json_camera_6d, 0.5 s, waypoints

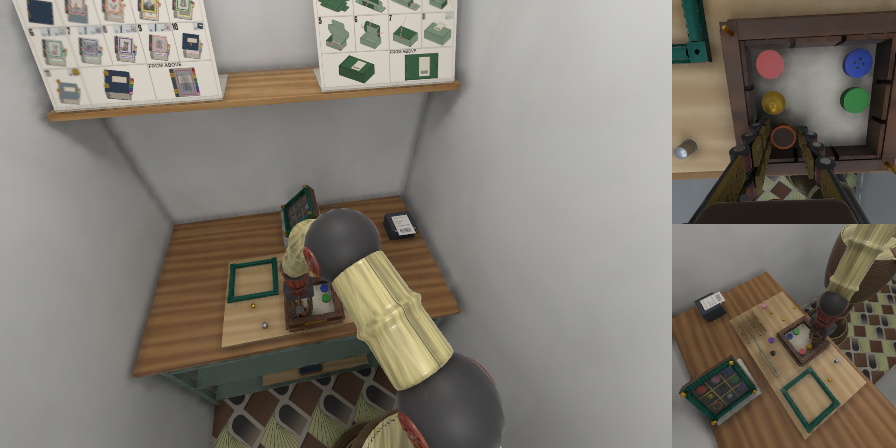R -120 309 980, 0 68 74, 98 -14 13, 35. Base. Camera 988, 0 -67 -74
{"arm": {"position": [-0.120, 0.309, 0.980], "rotation": [-0.188, -0.723, 0.665, 0.982, -0.136, 0.131], "gripper": 0.035}, "base": [0.000, 0.000, 0.000]}

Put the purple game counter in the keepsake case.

{"arm": {"position": [-0.103, 0.290, 0.971], "rotation": [-0.380, -0.682, 0.625, 0.925, -0.278, 0.259], "gripper": 0.009}, "base": [0.000, 0.000, 0.000]}
